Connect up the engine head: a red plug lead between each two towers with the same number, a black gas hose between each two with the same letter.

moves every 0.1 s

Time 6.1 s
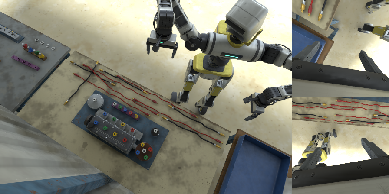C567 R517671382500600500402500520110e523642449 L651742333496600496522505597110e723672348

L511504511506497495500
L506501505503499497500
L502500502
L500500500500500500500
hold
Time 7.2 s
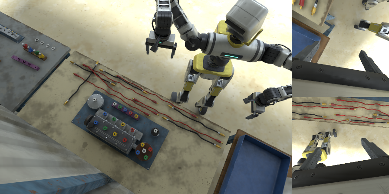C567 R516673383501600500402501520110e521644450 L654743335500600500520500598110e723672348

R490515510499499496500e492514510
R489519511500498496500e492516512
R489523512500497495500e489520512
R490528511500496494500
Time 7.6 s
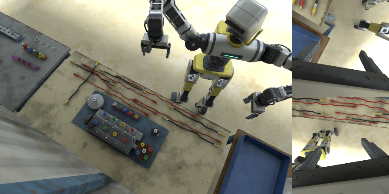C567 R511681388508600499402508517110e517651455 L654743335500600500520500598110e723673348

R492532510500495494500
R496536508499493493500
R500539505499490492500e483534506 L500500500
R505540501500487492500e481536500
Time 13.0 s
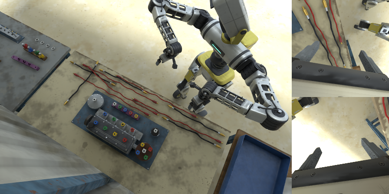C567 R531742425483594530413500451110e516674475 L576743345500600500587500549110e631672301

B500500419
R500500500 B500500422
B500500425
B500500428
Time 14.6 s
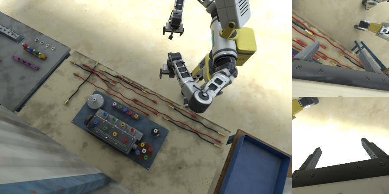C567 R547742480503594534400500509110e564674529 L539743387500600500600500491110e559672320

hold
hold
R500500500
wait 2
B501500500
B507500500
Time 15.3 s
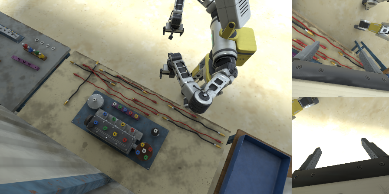C567 R547742479503594534400500509110e563674529 L539743387500600500600500491110e559673320

B517500500
B528500500
B538500499
B546500499
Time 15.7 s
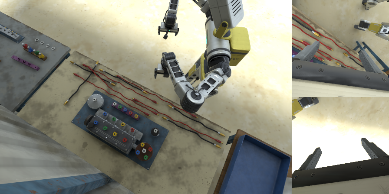C567 R536742480503594534400500509110e553674530 L528743388500600500600500491110e548673321

B553500500
B559500500
B564500499
B566500499
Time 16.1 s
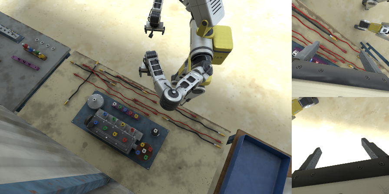C567 R511742483503594534400500509110e528674532 L503743391500600500600500491110e523673323

B567500499
B567500499
B565500499
B562500500
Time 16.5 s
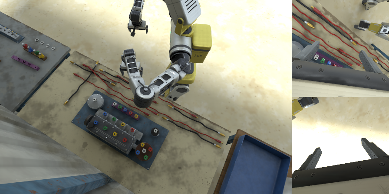C567 R482742486504594534400500510110e499674535 L473743394500600500600500490110e493673326

B557500500
B550500500
B542500499
B534500499
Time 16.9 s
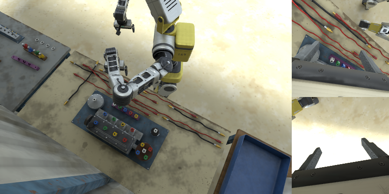C567 R460743488504594534400501510110e477674537 L451743396500600500600500490110e471673328

B524500500
B514500500
B505500501
B500500505
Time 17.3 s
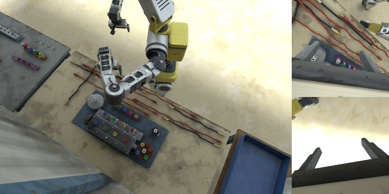C567 R452742489504594534400501510110e469674538 L444743397500600500600500490110e464673329

B499500513
B500500522
B501500530
L500500499 B501500538
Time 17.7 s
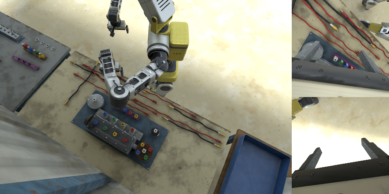C567 R450742484502594534400500504110e463674534 L446743391500600500600500496110e471673325

R500500499 B500500545
B500500552
B500500559
B500500564
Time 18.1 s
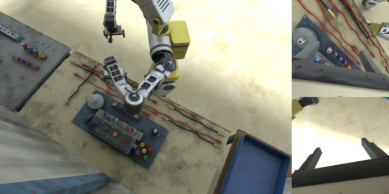C567 R443742471496594534401500488110e449674522 L454743379500600500599500512110e488673317

B500500569
B500500573
B500500577
B500500579
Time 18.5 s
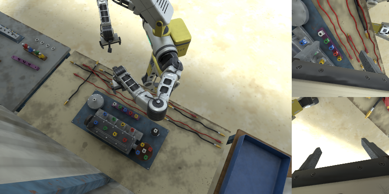C567 R437742450489594532406500467110e432674502 L468743363500600500594500533110e515673311

R500500499 L501500500 B500500581
B500500582
R500500500 B500500583
B500500582
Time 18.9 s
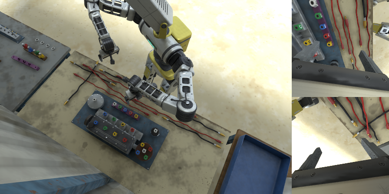C567 R436742427481594529417500444110e418674475 L488743350500600500583500556110e547673311

L500500500 B500500580
B500500577
B500500574
B500500570
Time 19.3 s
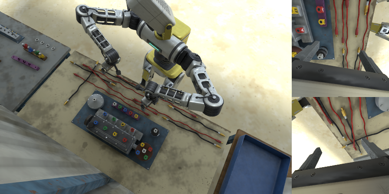C567 R441742405475594524432500426110e411674448 L509743342500600500568500574110e575673318

B500500565
B500500559
B500500553
B500500546
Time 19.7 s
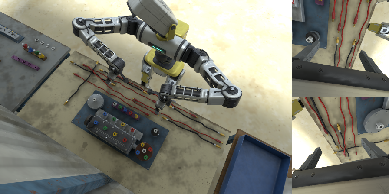C567 R447742390472594519445500416110e411674426 L524743340500600500555500584110e596673328

L499500500 B500500539
R499500501 B500500532
B500500524
B500500515
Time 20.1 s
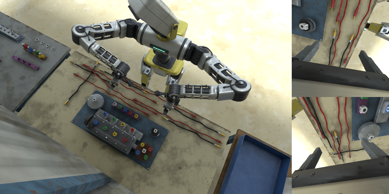C567 R452742381470594516455500411110e412674414 L535743340500600500545500589110e606673335

L499500500 B500500507
hold
hold
hold
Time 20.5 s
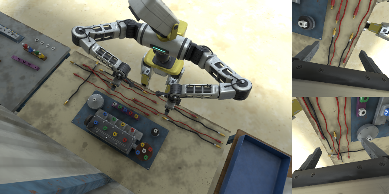C567 R453742380469594515457500410110e413674412 L536743340500600500543500590110e607673336

hold
R501499500500500501460 L508497495499500498460
R501497501501500502460 L518494490498500496460
R502497501501500503468 L529493484497500494462
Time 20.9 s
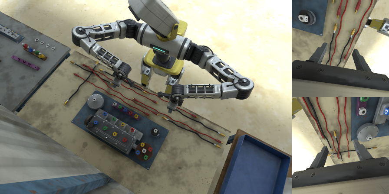C567 R453742380468593516457500410070e413674412 L540742338503600499543500590070e609673337

R503497500502500504500 L536494480496501492500
R505500499503500505500 L542496477496501491500
R506502498502500505500 L545498474495501490500e525508515
R507505498502500505500 L546502474495501490500e523509515
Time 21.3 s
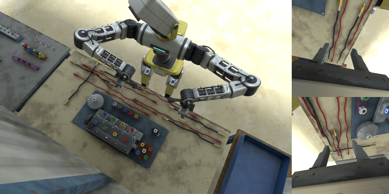C567 R456742380461590518457500410060e417673406 L560740327517598491545500590060e620676343

R508507497503500505500 L546505474494501490500e520513514
R510510495503500505500 L546508474494500489500e519515513
R511513494502500505500 L545511474495500489500e518519512
R512515493502500505500 L544514475495501490500
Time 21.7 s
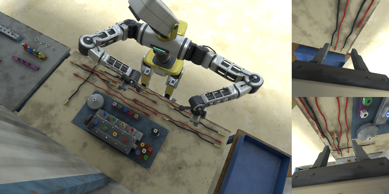C567 R460747378454586522457500410060e424674398 L580744316531594484545500589060e629683349

R514517493502500505500 L543517476495501490500
R516519492502500505500 L542520476495501490500
R516520491502500504500 L541523477495501491500e512519511
R517522490502500504500 L540525478495501492500e510518511
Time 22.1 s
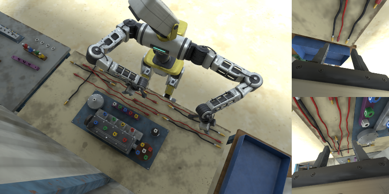C567 R467755374448582525457500410060e433680387 L598753306544587478546499589060e635691354

R518523490502500504500 L539526478495501491500e507512507
R519524490502500504500 L537527478495501491500e503508503
R519525489502500504500 L535528479495501492500e501506501
R518524490501500503500e516512490 L531527482495501494500e500507500
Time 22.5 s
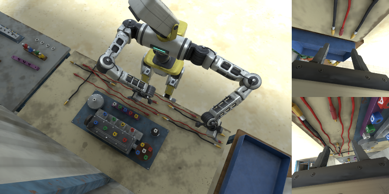C567 R475766369443577528456500410060e446689379 L614765297554580472547499588060e636695356

R516521491501500503500 L526525485496501495500e498505498
R512516494 L519518489497500496500e496503497
R508511496501500501500 L511512492498500497500e497502497
R503505498 L505506497
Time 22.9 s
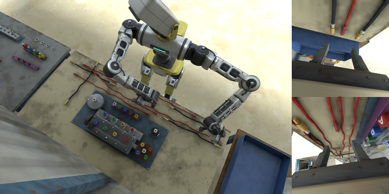C567 R480772367441575529456500410060e454695376 L622772293558575469547500588060e635697355

hold
hold
hold
R494504503499501500460 L499504500500500500465
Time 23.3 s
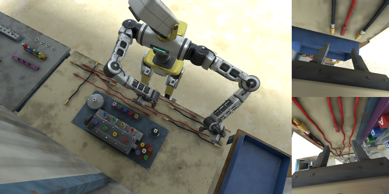C567 R480772367441576529456500410060e454695376 L622772293558575469547500588058e635697355

R488508507499501500460 L500508500
R485512509500501500460 L500512500
R484515510500501500480 L499515500
R486518509500501500500 L499519500500499500500
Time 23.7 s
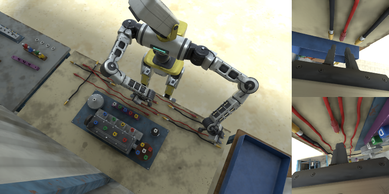C567 R473778371442576529454499411000e449697377 L622778293558575469547500588025e634698353

R488520507500501500500 L500521500
R492519505e497507503 L500520500e495508495
R496516502e502509500 L500517500
R500512501 L500512501
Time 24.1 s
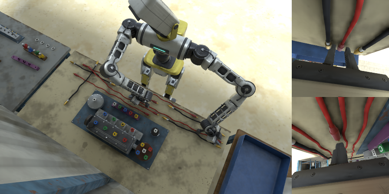C567 R470786373442576530454500411000e448701378 L622786293558575470546500589025e631700350

R500508500500500500525 L499507500
R499503499 L500503500
R501501498
R506501495
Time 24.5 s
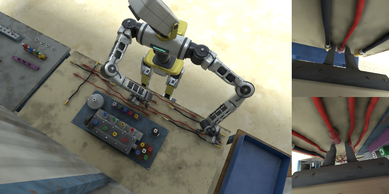C567 R470787372442576530454499411025e448703378 L621787293558575469546500589025e630701349

R512500493
R517500491
R518500490
R517501490
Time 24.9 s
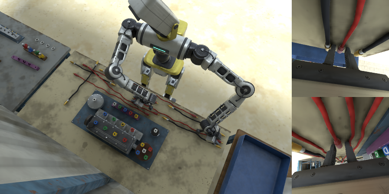C567 R477787368442576530454499411025e454704376 L621787293558575469546500589025e630701349

R515502492
R510502495
R505502498500500499475 L500502500501500501475
R503502499
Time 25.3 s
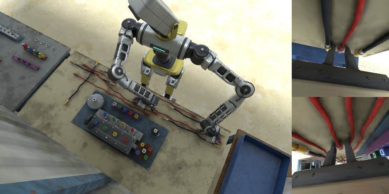C567 R480787367441575531454500411015e458706375 L621787293558576470546500589015e630701349

hold
L501502500500500500500
hold
hold
R501493499498501497500 L499493501502500503500
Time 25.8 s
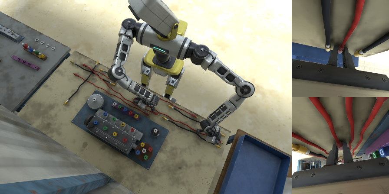C567 R480787367442575530454500411014e458706375 L621787293558576470546500589014e630701349

R502483499496501493500 L496482502503499506500
R500472499494502490500e475472505 L491470503505498509500
R500467498493503488500 L485464505506497512500
R499465496492504486500 L481462505507495515500
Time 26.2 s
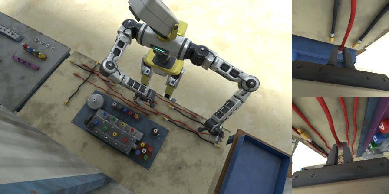C567 R481775366456586524451499413014e448696378 L617774295546586478543500590014e635698355

R498466495492504485500 L478464505508494516500
R497469494492505485500 L475467505507494516500
R497472493491505486500 L473470504506494516500
R496475492490506486500 L471474503506493516500
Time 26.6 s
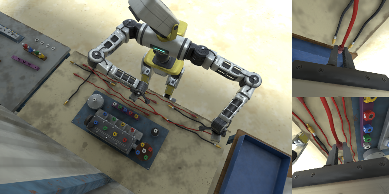C567 R480763364475595516445499416014e433687386 L607761296528595489536501593014e637696358

R494477491490506486500 L469476503506493516500
R493480490491506486500e474492525 L467478502506492516500
R493482489490506487500 L466480502505492516500
R492483487490506488500 L464482500504492516500
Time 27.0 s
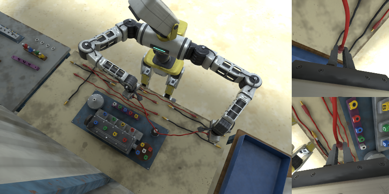C567 R476753359498600500437499423014e421684398 L591750298502600500523500597014e635694355

R490484486490507488500 L461484500504492516500
R488486485489507488500 L459485498503491516500
R487488484489507488500 L458487497502491516500e492494492
R485490483489508489500 L456489495501490516500
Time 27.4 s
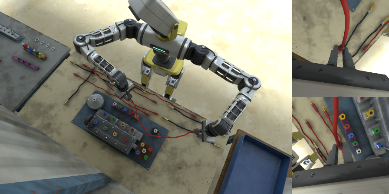C567 R471746352516597484429500430014e412686409 L573744296478597502510500600014e632692351

R484491480488508489500 L453490493501490516500
R482492478488508490500 L452492491501490515500
R480493477489509491500 L450493488500489515500
R479495475489510491500 L449495486499488514500
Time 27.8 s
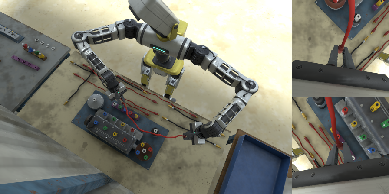C567 R463743342526590465420500440014e406690419 L551741292457590498493500600014e627691346

R478496473488510492500e494508514 L448496484498488514500
R476498471488509493500e496508510 L448497482498488514500
R475499470489510494500e498508505 L448498479497488513500e477498483
R475500469490510494500e499508502 L449500477497488512500
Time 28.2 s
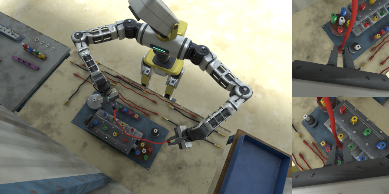C567 R453742329529580447412500453014e405694423 L529739284441580486476499597014e618691338

R474500468489510495500 L450501476496487511500
R474503468490510496500 L452504474496487510500
R475504468491510496500 L454505473496488509500
R478507470492509497500 L460508474496489507500
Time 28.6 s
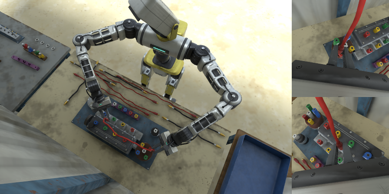C567 R443743317525570434407500464014e405698421 L510741274435571472460499592014e604693331

R481509474494508498500 L467510477496490505500e469502489
R487509481496506499500 L479510482497492503500e477500493
R492508489498504500500 L489508488498495502500
R497505495 L496505494
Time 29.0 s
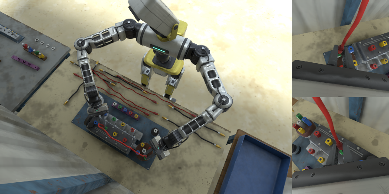C567 R436747308520565427404500473014e407701417 L500745266435565462449499586014e594694327

hold
hold
L500500500
hold
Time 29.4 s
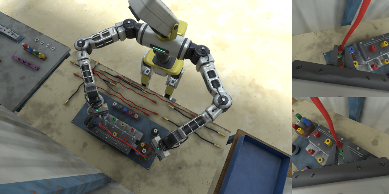C567 R437748308520565427404500473014e407702417 L500745266435565462449500586014e593694327

hold
R500507501 L500505500
R500514502 L500510501500500499500
R499514501 L499511500
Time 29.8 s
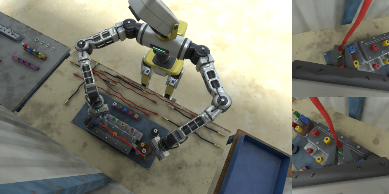C567 R437751308520565427404500473014e407703417 L499748266435566462450500586014e593695327

R499511500 L500510500
R500512500501500500500 L501512500
R500513500502500500500e502501496 L501513500501500499500
R499510501 L501511500
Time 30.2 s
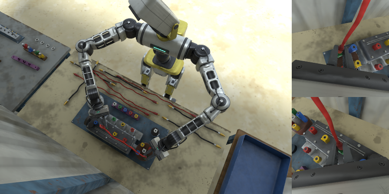C567 R437755308520565427404500473014e408704416 L499751266435565462450500586014e592697327

hold
hold
R499515501503500501500 L502516500502500497500
R499523502504500501500 L502524500
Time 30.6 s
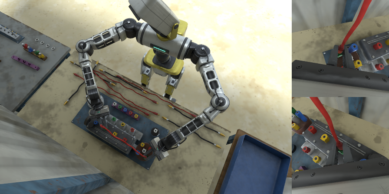C567 R437756308520565427404500473014e408705416 L499752266435566462450500586014e592698327

R499528502505501500500 L503528501503500496500
R498534503507500500500 L503535501505500494500
R498532503508500501500 L503535501
R499531503508500501500
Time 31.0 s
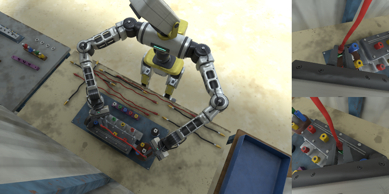C567 R437757308520565426404500474014e408706416 L499753266434565461450500586014e591700326

hold
hold
R499514502505500501500 L502515500503500496500
R500500501502500501500 L500501500501500498500e504492501
